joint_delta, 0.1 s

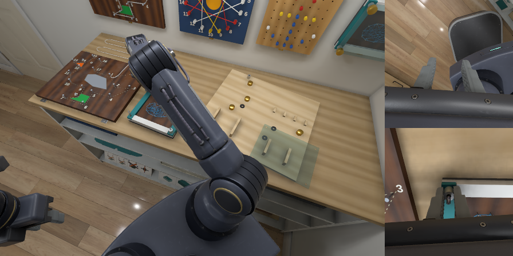R joints -15 66 -43 54 21 67 41, 640 -236 48, 0 1 -100, -81 -58 0, 14. L joints -17 -13 3 129 -19 71 7, 253 200 221, 0 0 -100, -34 -94 0, 40. Torso joints 511. Base. Head -36 58. Camera 28 -40 690, 43 -31 -85, -59 -81 0

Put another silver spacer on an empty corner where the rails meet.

R500500500500500499500512 B500500500 E500500
